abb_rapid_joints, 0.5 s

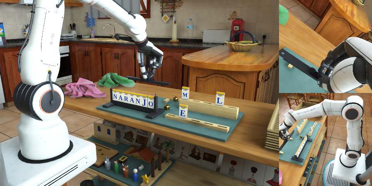R joints 3 10 105 -4 32 -13, 688 1 152, 2 0 -100, 100 0 2, 7, tips 21 52 176, 33 80 178, 9 80 178, -14 58 81, -31 59 74. Torso joints 395. Camera -351 -650 425, 79 54 -29, 56 -83 -1
MoveAbsJ [2.5,10.0,104.6,-4.5,31.8,-13.1], vmax, fine, tool0;
g_MoveTo 6.6;
Set_thumb [21.2,52.1,176.4];
Set_index [33.4,80.2,177.6];
Set_middle [8.8,79.8,177.9];
Set_ring [-13.7,58.3,81.4];
Set_little [-30.7,58.8,73.9];
Set_torso [394.8];

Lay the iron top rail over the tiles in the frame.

MoveAbsJ [4.2,-7.4,122.1,-2.6,32.6,-16.5], vmax, fine, tool0;
g_MoveTo 0.0;
Set_thumb [23.1,71.6,169.6];
Set_index [31.7,71.2,174.2];
Set_middle [8.1,70.1,173.1];
Set_ring [-14.7,60.3,79.4];
Set_little [-30.6,59.5,71.9];
